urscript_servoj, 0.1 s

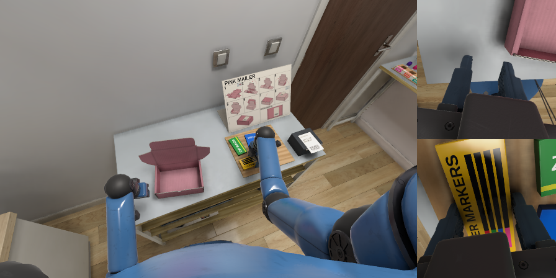R joints 12 16 71 0 -87 -115, 522 -312 23, 0 0 -100, 97 22 0, 61. L joints 3 -15 124 1 -97 -2, 382 226 126, 21 0 -98, 0 -100 0, 35. Torso joints 822. Base. Head -8 56. Camera 101 -10 887, 56 -8 -83, -14 -99 0
servoj([0.2135, 0.2841, 1.2375, -0.0029, -1.5227, -2.0105]) # right
rq_move(91) # right
servoj([0.0437, -0.2598, 2.1607, 0.0125, -1.6901, -0.0404]) # left
rq_move(161) # left
set_torso([0.822])
set_base([0.000, 0.000, 0.0000])
set_head([-0.1413, 0.9704])

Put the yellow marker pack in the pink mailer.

servoj([0.2133, 0.2839, 1.2404, -0.0031, -1.5256, -2.0104]) # right
rq_move(106) # right
set_base([0.000, 0.000, -0.0001])
